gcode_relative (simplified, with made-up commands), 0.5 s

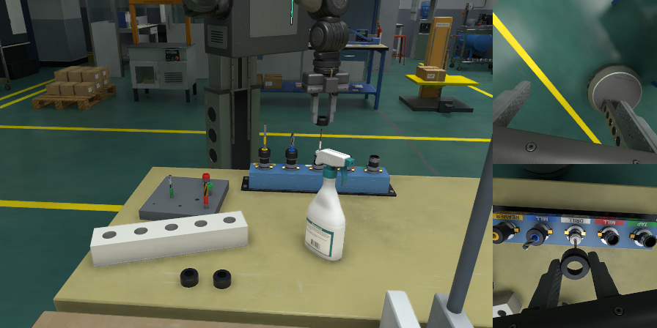R 519 -164 210, 0 0 -100, 44 90 0, 34. L 376 509 441, 0 0 -100, 0 -100 0, 110. Base. Camera 1182 -933 503, -73 56 -39, 61 79 0

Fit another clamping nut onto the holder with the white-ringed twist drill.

T1 G91 G1 X-2.0 Y2.0 Z-24.3 A-0.3 B-0.4 C0.6 S25.1
